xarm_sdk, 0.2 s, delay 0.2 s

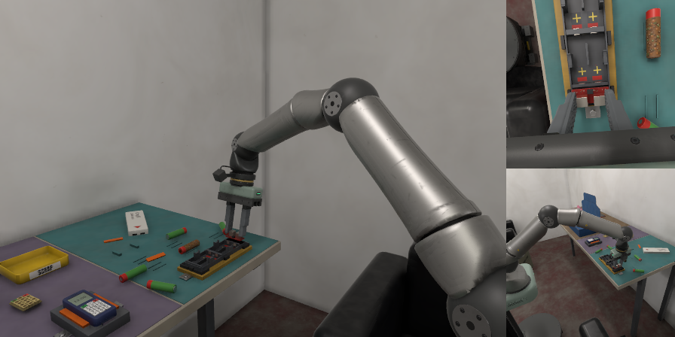R 620 -218 53, 1 22 -98, 100 -1 1, 35. Base. Camera 60 512 436, 55 -80 -23, -82 -57 0
arm.set_servo_cartesian([620.0, -217.9, 52.6, 179.6, -12.7, 89.8])
arm.set_gripper_position(269)
base.move(0.0, 0.0, 0.0)

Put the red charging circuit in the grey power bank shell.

arm.set_servo_cartesian([620.1, -218.0, 48.9, 179.8, -12.5, 90.0])
arm.set_gripper_position(3)
